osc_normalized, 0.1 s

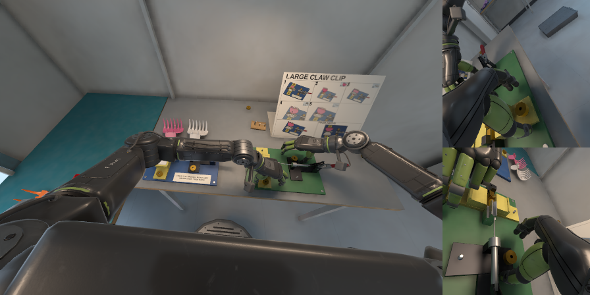R 454 -285 42, 5 14 -99, 42 89 15, 75, tips 15 2 125, 24 92 125, 6 91 125, -10 40 65, -22 39 59. L 327 -167 41, 0 -11 -99, -1 99 -11, 76, tips 15 -1 124, 24 -92 125, 6 -92 125, -10 -39 66, -22 -38 59. Base. Head 5 56. Camera 94 3 611, 55 5 -83, 9 -100 0

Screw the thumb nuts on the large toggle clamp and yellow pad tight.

[0.004, 0.005, 0.005, 0.026, -0.016, 0.001, -0.56, 0.000, 0.000, 0.000, 0.000, 0.000, 0.000, 0.000, 0.000, 0.000, 0.000, 0.000, 0.000, 0.000, 0.000, 0.000, 0.000, -0.004, 0.008, -0.033, -0.003, 0.001, -0.58, 0.000, 0.000, 0.000, 0.000, 0.000, 0.000, 0.000, 0.000, 0.000, 0.000, 0.000, 0.000, -0.001, -0.006, 0.004, 0.000, 0.000, 0.000, 0.000, 0.000]
